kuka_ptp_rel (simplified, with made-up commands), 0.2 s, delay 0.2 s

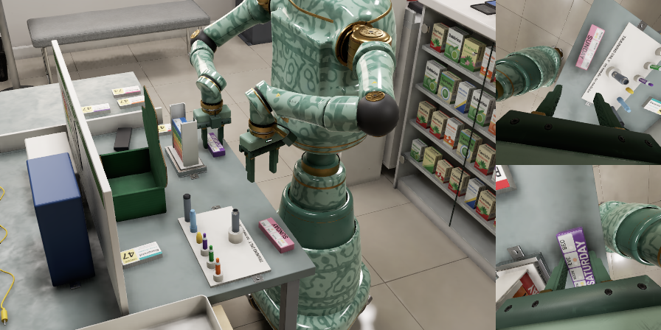R joints 47 40 -77 121 85 -110 28, 319 -149 17, 0 0 -100, -99 11 0, 39. L joints 93 62 -101 129 112 -97 16, 355 255 158, -1 0 -100, 98 17 -1, 60. Torso joints 395. Base. Camera 965 1387 1023, -38 -75 -55, -89 45 1

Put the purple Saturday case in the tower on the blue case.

R: PTP_REL {A1 5.64, A2 0.89, A3 -0.15, A4 4.09, A5 7.95, A6 -3.95, A7 5.31}
R: GRIP(29.2)
L: PTP_REL {A1 -4.32, A2 3.00, A3 -0.24, A4 -3.12, A5 -4.63, A6 4.98, A7 -10.26}
